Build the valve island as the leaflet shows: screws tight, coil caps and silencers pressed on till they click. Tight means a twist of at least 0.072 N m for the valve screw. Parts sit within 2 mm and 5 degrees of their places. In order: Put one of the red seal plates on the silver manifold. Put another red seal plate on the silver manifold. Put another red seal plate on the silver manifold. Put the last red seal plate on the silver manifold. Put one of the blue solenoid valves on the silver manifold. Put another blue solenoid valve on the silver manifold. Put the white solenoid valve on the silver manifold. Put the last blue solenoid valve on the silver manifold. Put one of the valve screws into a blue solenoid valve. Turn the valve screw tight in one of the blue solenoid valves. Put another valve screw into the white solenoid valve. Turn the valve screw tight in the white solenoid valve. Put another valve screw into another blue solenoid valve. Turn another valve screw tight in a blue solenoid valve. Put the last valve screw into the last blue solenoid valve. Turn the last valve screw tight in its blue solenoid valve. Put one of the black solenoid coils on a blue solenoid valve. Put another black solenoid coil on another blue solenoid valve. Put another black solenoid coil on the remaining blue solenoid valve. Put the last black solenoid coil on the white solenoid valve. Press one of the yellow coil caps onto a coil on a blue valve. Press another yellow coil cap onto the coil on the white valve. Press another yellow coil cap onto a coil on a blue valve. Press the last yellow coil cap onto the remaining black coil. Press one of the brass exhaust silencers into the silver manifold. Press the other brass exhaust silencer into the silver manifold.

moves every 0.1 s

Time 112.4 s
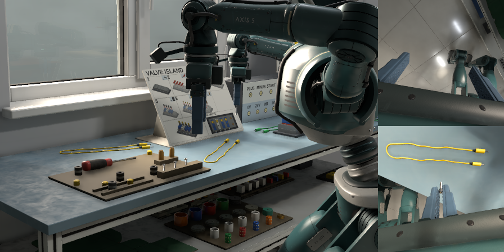C512 R544577713500600500504500600008e614539737 L507556519501600500508500600110e570507480

R541501551e556497477
R543501549e550492474
R545500548e542489473
R546500547501499500500e535486473
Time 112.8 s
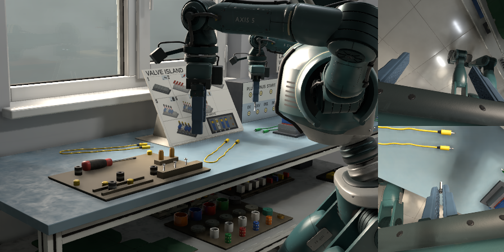C512 R563577736500600500504500600008e637536726 L507557519501600500508500600110e570507480

R546500546
R545500545501500500500
R546501547
R546502547e509502491
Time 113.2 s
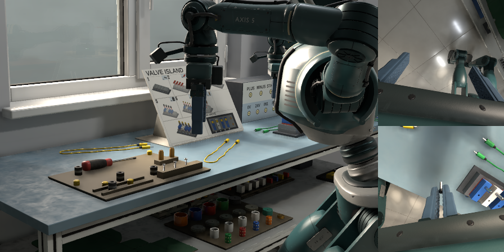C512 R584577757500600500504500600008e647533717 L507557519501600500508500600110e570507480

R545505545e504503496
R543509543e502503498
R534518534e499506502
R522526523501500499500
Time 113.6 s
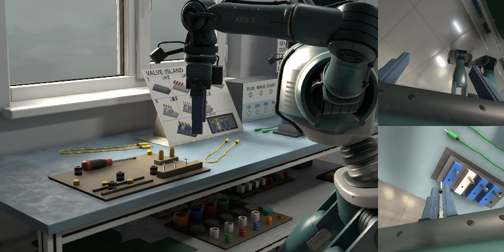C512 R602582775500600500504500600008e648535716 L507556519501600500508500600110e570507480

R509523512
R502515504
R499507500
R499502500
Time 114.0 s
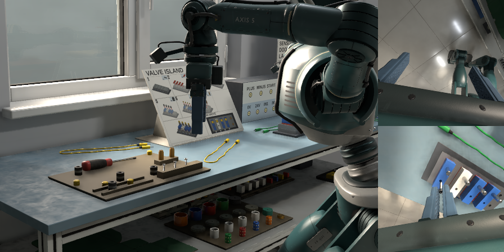C512 R604589778501600501504499600008e648537716 L507556519501600500508500600110e570507480

hold
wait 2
R500502499
R500505499
R500506500
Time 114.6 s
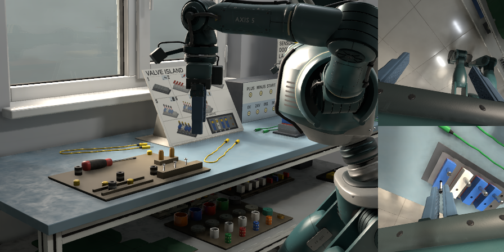C512 R604590778501600501504499600008e648537716 L507556519501600500508500600110e570507480

R500505500
R500505500
R501506500
R500506500
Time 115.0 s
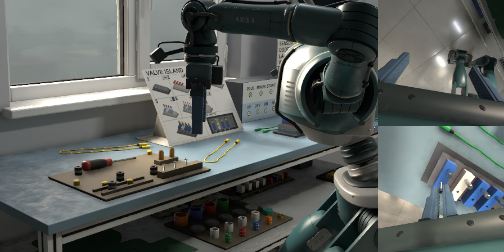C512 R604592778500600501504499600008e648538716 L507556519501600500508500600110e570507480

R500505500
R500505500
R500505500
R500505500
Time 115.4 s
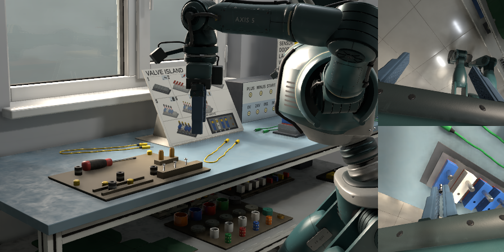C512 R604595778500600501504499600008e648538716 L507556519501600500508500600110e570507480

R500506500
R500506500
R500505500
R500505500
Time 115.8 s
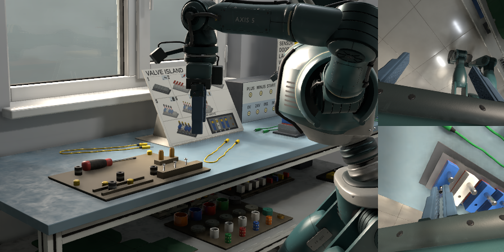C512 R604597778500600501504499600008e648539716 L507556519501600500508500600110e570507480

R500505500
R500505500
R500505500
R500504500
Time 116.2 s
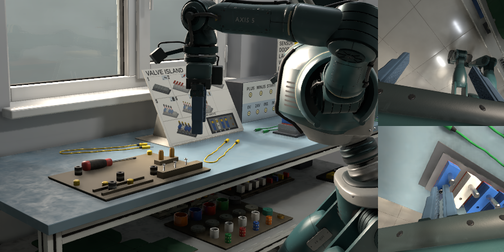C512 R604599778500600501504499600008e648539716 L507557519501600500508500600110e570507480

R500500500
hold
hold
hold
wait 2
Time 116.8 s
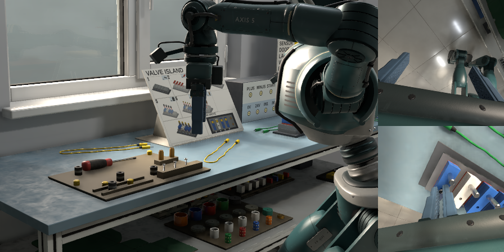C512 R604599778500600501504499600008e648539716 L507556519501600500508500600110e570507480

R500500500500524500500
R500500500500548500500e500499500
R500500501500556500500
R500500501500556500500e500500500
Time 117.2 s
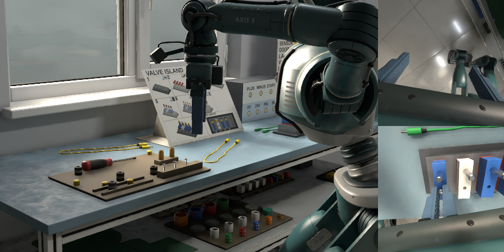C512 R604599778500600501566499575008e648538716 L507556519501600500508500600110e570507480

R500500501500556500500
R500500501500557500500e500500500
R500500501500557500500
R500500501500556500500
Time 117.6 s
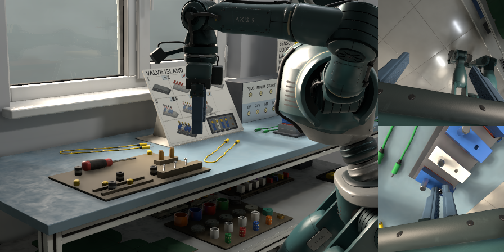C512 R604599778500600501600500509008e648538716 L507556519501600500508500600110e570507480

R500500501500556500500e500500500
R500500501500556500500
R500500501500557500500
R501500501500557500500e500499500
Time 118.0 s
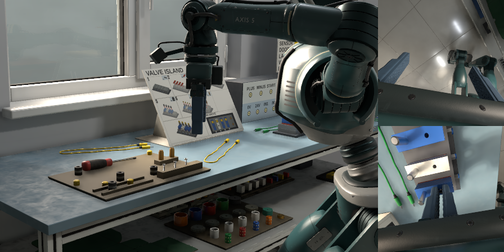C512 R604599778500600501564501423008e648537716 L506557519501600500508500600110e570507480

R501500501500557500500
R501499501500557500500e499498501
R501499501500556500500
R501499501500553500500e500499500
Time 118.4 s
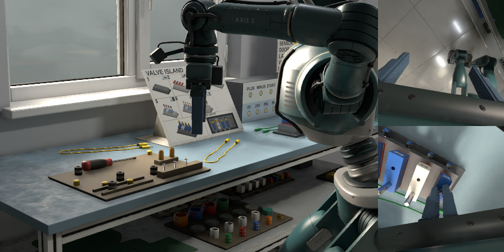C512 R604599778500600501483501401008e648536716 L506557519501600500508500600110e570507480

R501499501500532500500
R501499500500511500500
hold
hold
